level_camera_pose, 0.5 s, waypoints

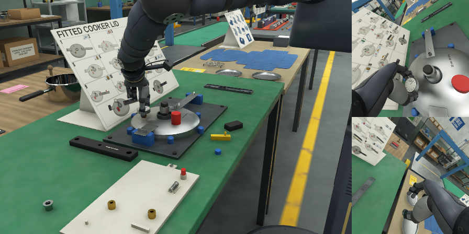R 375 145 1498, 0 100 0, -82 0 58, 40, tips 15 19 124, 24 75 125, 6 74 125, -10 40 66, -21 39 60. L -109 387 962, 0 100 0, 0 0 -100, 36, tips 15 -21 124, 24 -72 125, 6 -72 125, -10 -42 56, -22 -41 51. Camera 457, 0 39 92, 100 1 0
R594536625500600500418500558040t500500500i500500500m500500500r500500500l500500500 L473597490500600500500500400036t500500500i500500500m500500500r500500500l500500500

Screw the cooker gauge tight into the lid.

R594536625500600500418500557041r500500499 L473597490500600500433500426022t501479494i499511498m500510497
